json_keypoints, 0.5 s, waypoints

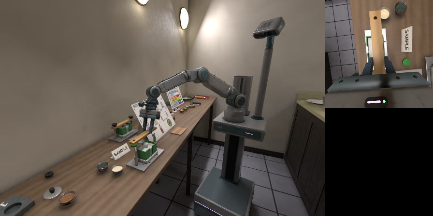R 720 -317 155, 33 5 -94, 15 -99 0, 31. Base. Camera 1310 233 516, -77 -58 -27, -60 80 -1
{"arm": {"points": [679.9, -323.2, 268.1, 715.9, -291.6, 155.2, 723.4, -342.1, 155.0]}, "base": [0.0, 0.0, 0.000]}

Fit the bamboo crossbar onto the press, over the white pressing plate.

{"arm": {"points": [683.5, -308.9, 259.0, 720.5, -283.7, 146.1, 726.1, -321.1, 145.9]}, "base": [-0.2, 0.0, 0.000]}
